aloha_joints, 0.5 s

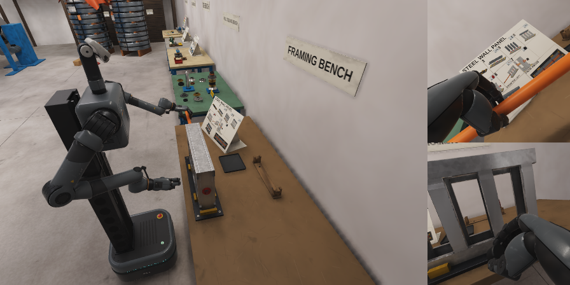R joints -47 31 -34 127 93 30 -29, 314 -130 85, 64 51 -57, 73 -64 24, 24, tips 17 25 123, 25 66 125, 6 66 124, -14 43 57. L joints -24 69 -12 103 1 -6 64, 504 452 158, 37 -4 -93, -93 6 -37, 18, tips 16 -28 123, 25 -62 125, 6 -63 124, -14 -62 121. Torso joints 739. Base. Camera 308 -1075 984, 21 79 -57, 96 -27 -3
[-0.414, 1.197, -0.210, 1.794, 0.015, -0.106, 1.118, 0.19, 0.016, -0.028, 0.123, 0.025, -0.062, 0.125, 0.006, -0.063, 0.124, -0.014, -0.062, 0.121, -0.815, 0.547, -0.598, 2.222, 1.619, 0.516, -0.499, 0.25, 0.017, 0.025, 0.123, 0.025, 0.066, 0.125, 0.006, 0.066, 0.124, -0.014, 0.043, 0.057, 0.739, 0.000, 0.000, 0.000]

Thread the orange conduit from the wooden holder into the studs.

[-0.417, 1.193, -0.208, 1.795, 0.010, -0.100, 1.114, 0.03, 0.022, -0.068, 0.104, 0.023, -0.037, 0.114, 0.006, -0.050, 0.118, -0.013, -0.056, 0.119, -0.641, 0.347, -0.866, 2.019, 1.255, 0.728, -0.399, 0.10, 0.020, 0.055, 0.112, 0.024, 0.048, 0.119, 0.006, 0.051, 0.117, -0.014, 0.043, 0.057, 0.739, 0.000, 0.000, 0.000]
